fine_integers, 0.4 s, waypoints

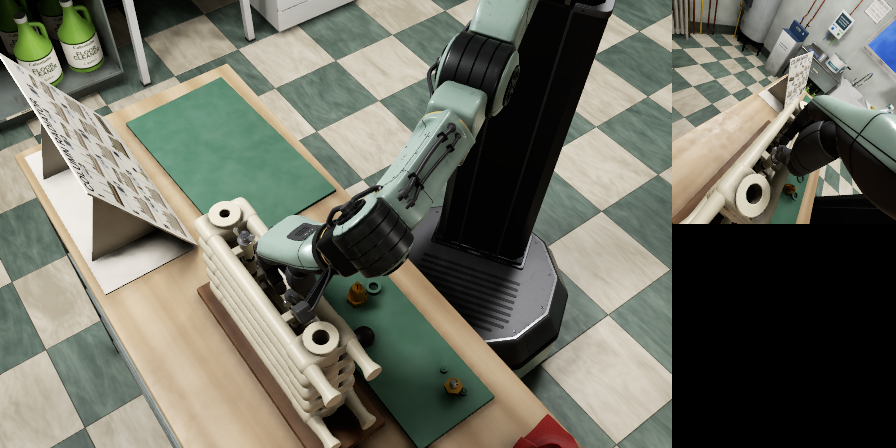R 756 -183 271, 1 -1 -100, -38 -93 0, 0, tips 21 54 143, 21 77 150, 8 53 88, -13 48 80. Base. Camera 1227 78 1126, -56 -23 -79, -38 93 0
75575,-18337,27082,30774,-6036,115,0,2087,5444,14266,2102,7742,15018,793,5262,8835,-1342,4849,7977,0,0,0

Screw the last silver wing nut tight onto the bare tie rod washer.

75541,-17829,28123,31158,-3923,-71,2120,1960,2844,14956,1963,8100,15026,791,5263,8940,-1343,4868,7958,-1,0,23
